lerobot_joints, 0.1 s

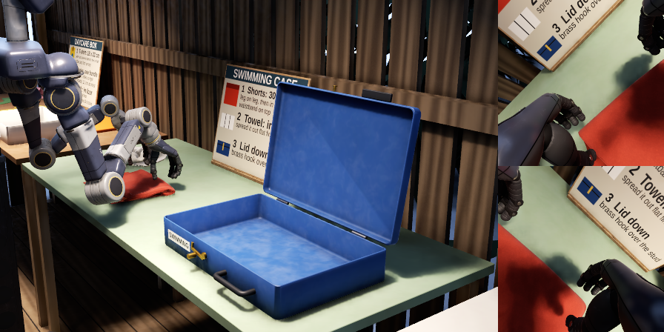R joints 20 21 -50 106 2 -92 28, 458 -79 64, -10 -1 -99, 99 7 -10, 48, tips 15 15 124, 21 78 125, 4 79 125, -12 79 121, -28 80 110. L joints 29 20 -48 107 9 -90 14, 466 124 65, -10 2 -99, -98 16 10, 48, tips 15 -15 125, 21 -78 125, 4 -78 125, -13 -79 122, -28 -81 109. Torso joints 604. Base. Camera -535 -1988 716, 56 78 -28, 81 -58 -1
{"right_j1.pos": 19.9, "right_j2.pos": 21.4, "right_j3.pos": -49.7, "right_j4.pos": 106.2, "right_j5.pos": 1.9, "right_j6.pos": -92.1, "right_j7.pos": 28.2, "right_grip.pos": 50, "right_thumb_x.pos": 15.3, "right_thumb_y.pos": 15.3, "right_thumb_z.pos": 124.2, "right_index_x.pos": 21.1, "right_index_y.pos": 78.4, "right_index_z.pos": 125.0, "right_middle_x.pos": 4.3, "right_middle_y.pos": 78.7, "right_middle_z.pos": 124.9, "right_ring_x.pos": -12.3, "right_ring_y.pos": 78.7, "right_ring_z.pos": 121.3, "right_little_x.pos": -27.8, "right_little_y.pos": 80.3, "right_little_z.pos": 109.5, "left_j1.pos": 29.2, "left_j2.pos": 20.1, "left_j3.pos": -47.9, "left_j4.pos": 107.2, "left_j5.pos": 8.6, "left_j6.pos": -89.7, "left_j7.pos": 14.0, "left_grip.pos": 50, "left_thumb_x.pos": 15.0, "left_thumb_y.pos": -15.4, "left_thumb_z.pos": 124.5, "left_index_x.pos": 21.1, "left_index_y.pos": -78.2, "left_index_z.pos": 125.4, "left_middle_x.pos": 3.8, "left_middle_y.pos": -78.5, "left_middle_z.pos": 125.4, "left_ring_x.pos": -12.5, "left_ring_y.pos": -78.6, "left_ring_z.pos": 121.9, "left_little_x.pos": -28.0, "left_little_y.pos": -81.1, "left_little_z.pos": 108.9, "t1.pos": 604.4, "forward.pos": 0.0, "left.pos": 0.0, "turn_left.pos": 0.0}

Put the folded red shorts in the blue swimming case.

{"right_j1.pos": 19.8, "right_j2.pos": 21.0, "right_j3.pos": -49.5, "right_j4.pos": 103.2, "right_j5.pos": 1.6, "right_j6.pos": -89.2, "right_j7.pos": 28.4, "right_grip.pos": 50, "right_thumb_x.pos": 15.4, "right_thumb_y.pos": 15.1, "right_thumb_z.pos": 124.3, "right_index_x.pos": 21.0, "right_index_y.pos": 78.6, "right_index_z.pos": 125.0, "right_middle_x.pos": 4.4, "right_middle_y.pos": 78.7, "right_middle_z.pos": 124.9, "right_ring_x.pos": -12.2, "right_ring_y.pos": 78.9, "right_ring_z.pos": 121.3, "right_little_x.pos": -27.8, "right_little_y.pos": 80.5, "right_little_z.pos": 109.5, "left_j1.pos": 28.9, "left_j2.pos": 19.8, "left_j3.pos": -47.7, "left_j4.pos": 104.0, "left_j5.pos": 8.1, "left_j6.pos": -86.5, "left_j7.pos": 13.9, "left_grip.pos": 50, "left_thumb_x.pos": 15.1, "left_thumb_y.pos": -15.1, "left_thumb_z.pos": 124.5, "left_index_x.pos": 21.1, "left_index_y.pos": -78.8, "left_index_z.pos": 125.4, "left_middle_x.pos": 3.8, "left_middle_y.pos": -78.5, "left_middle_z.pos": 125.4, "left_ring_x.pos": -12.5, "left_ring_y.pos": -78.8, "left_ring_z.pos": 121.9, "left_little_x.pos": -27.9, "left_little_y.pos": -81.3, "left_little_z.pos": 108.9, "t1.pos": 604.4, "forward.pos": 0.0, "left.pos": -0.1, "turn_left.pos": 0.0}
